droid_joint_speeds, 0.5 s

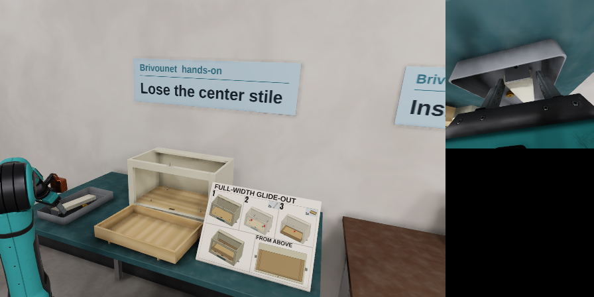R joints -40 -21 133 -30 52 66, 446 212 36, 50 -9 -86, 18 98 0, 66. Base. Camera -608 -729 687, 96 15 -26, 16 -99 4

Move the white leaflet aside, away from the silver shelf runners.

[0.03, -0.07, -0.20, 0.10, 0.25, -0.17, 0.63, 0.000, 0.000, 0.000]
